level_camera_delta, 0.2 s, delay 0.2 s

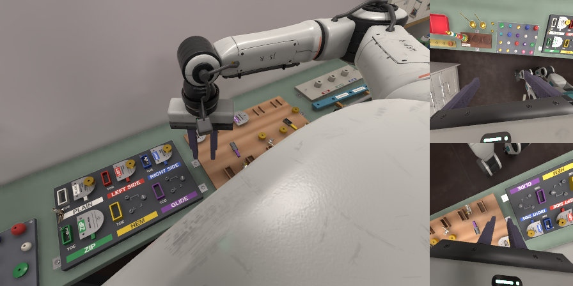R -27 442 310, 0 100 0, -100 0 3, 33. L -505 205 -144, 0 100 0, 74 0 67, 128. Base. Head -42 52. Camera 509, 0 79 61, 100 0 0

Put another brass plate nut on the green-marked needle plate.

R598508561500456499500 L500500500500500500500 B500500500
